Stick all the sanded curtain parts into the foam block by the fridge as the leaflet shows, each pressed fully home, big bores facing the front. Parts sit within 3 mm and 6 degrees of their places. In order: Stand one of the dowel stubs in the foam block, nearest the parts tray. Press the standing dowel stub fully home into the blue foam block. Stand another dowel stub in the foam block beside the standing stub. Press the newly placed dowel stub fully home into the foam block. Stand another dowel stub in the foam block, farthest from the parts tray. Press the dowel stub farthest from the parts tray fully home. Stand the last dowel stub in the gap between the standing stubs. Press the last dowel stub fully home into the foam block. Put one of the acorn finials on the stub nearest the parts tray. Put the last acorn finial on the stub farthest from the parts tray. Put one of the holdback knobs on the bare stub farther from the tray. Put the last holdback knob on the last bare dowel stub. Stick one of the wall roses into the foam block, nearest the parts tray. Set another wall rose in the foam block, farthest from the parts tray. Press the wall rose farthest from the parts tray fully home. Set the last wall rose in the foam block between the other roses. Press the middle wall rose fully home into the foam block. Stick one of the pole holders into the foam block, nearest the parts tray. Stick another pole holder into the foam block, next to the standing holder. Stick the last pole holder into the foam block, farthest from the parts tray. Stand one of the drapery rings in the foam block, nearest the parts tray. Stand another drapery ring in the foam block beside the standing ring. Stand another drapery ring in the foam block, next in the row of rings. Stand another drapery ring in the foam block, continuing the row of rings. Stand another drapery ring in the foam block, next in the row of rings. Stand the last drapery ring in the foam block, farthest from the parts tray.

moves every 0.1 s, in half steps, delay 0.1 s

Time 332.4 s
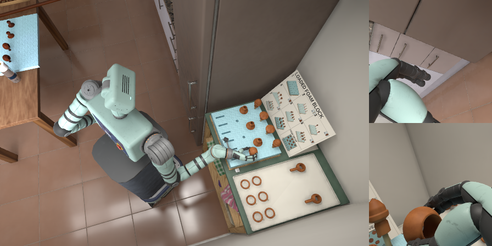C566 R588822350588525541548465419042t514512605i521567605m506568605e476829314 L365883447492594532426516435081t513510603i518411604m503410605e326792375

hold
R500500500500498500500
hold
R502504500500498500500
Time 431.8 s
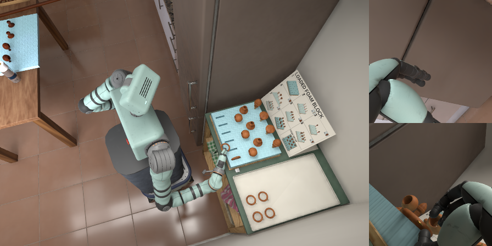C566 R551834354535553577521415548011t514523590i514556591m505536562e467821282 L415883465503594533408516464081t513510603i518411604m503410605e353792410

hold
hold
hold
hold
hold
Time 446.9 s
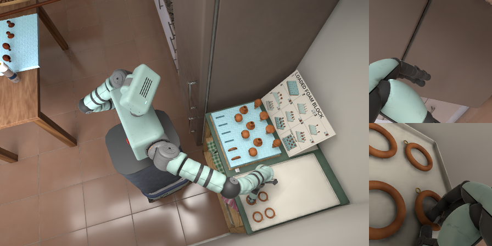C566 R586848293500600500451500413001t514529590i516547591m506536562e543761290 L415883465503594533408516464081t513510603i518411604m503410605e353792410

R500490500m500500497
R500484500m500500497
R498478501
R498480501
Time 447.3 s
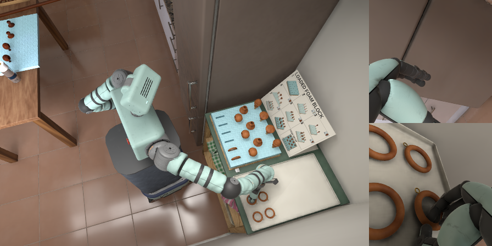C566 R586846293500600500452500412000t515529590i516547591m506536558e543760290 L415883465503594533408516464081t513510603i518411604m503410605e353792410

Rt500503499m500501498
hold
hold
R499472502500502500500
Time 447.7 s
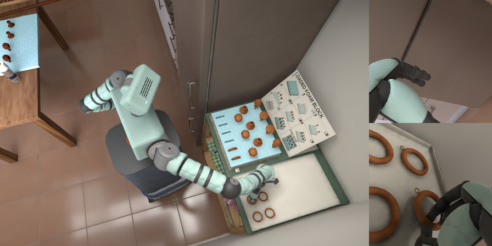C566 R586845293500600500452500413000t515529590i516547591m506537556e543759289 L415883465503594533408516464081t513510603i518411604m503410605e353792410

R496444509500506500500
R490424523500514500500
R481416540498522501500
R474422558499532502500
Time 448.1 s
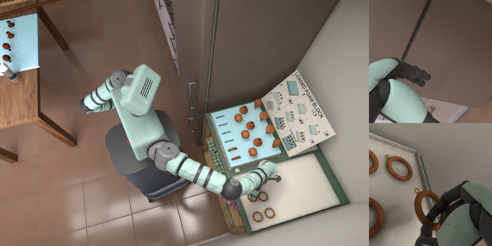C566 R585832297500600500445500416000t514529590i516547591m506537555e543752287 L415883465503594533408516464081t513510603i518411604m503410605e353792410

R468436575499544502500
R465454588499550502500
R463470594501554504500
R459484597501556504500
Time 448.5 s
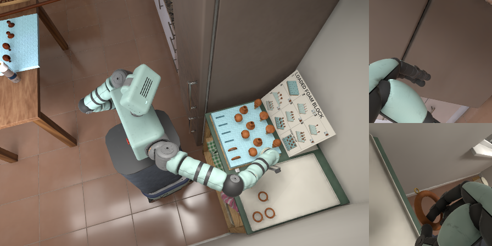C566 R578820314500600499421499439000t514529590i516547591m506537555e544746290 L415883465503594533408516464081t513510603i518411604m503410605e353792410

R457494598501558504500
R459498597501558504500
R459498597501556504500
R457498598501556504500
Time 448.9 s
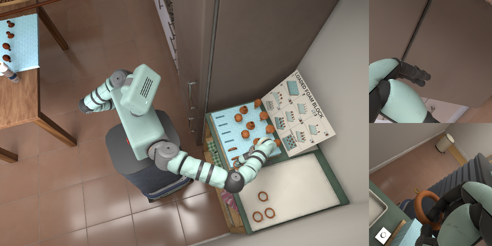C566 R569819335498600500402498478000t514529590i516547591m506537555e546752294 L415883465503594533408516464081t513510603i518411604m503410605e353792410

R457500598503558503500
R459504597502558501500
R459508595502558501500e493560506
R460516591503554503500
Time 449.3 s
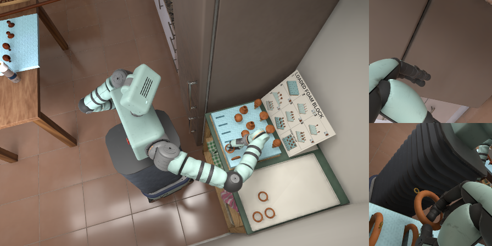C566 R561820357497600501402497521000t514529590i516547591m506537555e546761296 L415883465503594533408516464081t513510603i518411604m503410605e353792410

R465526581505548503500
R477532554504534501500
R488532526502516499500
R494520510502506499500
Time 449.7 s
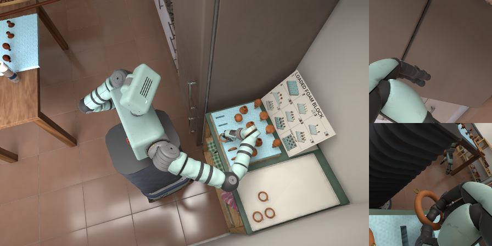C566 R555826371496600503413496548000t514529590i516547591m506537555e544773298 L415883465503594533408516464081t513510603i518411604m503410605e353792410

hold
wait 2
R498498501
hold
R498500499
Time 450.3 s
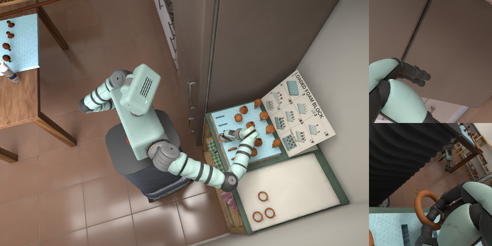C566 R554828372496600503413495550000t514529590i516547591m506537555e544775299 L415883465503594533408516464081t513510603i518411604m503410605e353792410

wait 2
R500496500
hold
R498500501
R501514502501502502500
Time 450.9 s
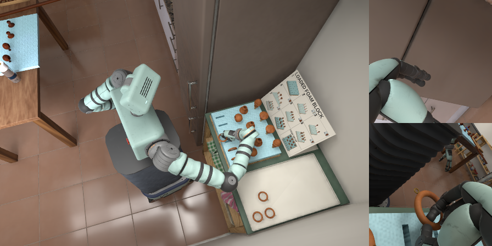C566 R554828372496600504413495550000t514529590i516547591m506537555e544775299 L415883465503594533408516464081t513510603i518411604m503410605e353792410

R501526502499504504500
R501528502t502502500i500497499
R500526500501502502500
R498514499
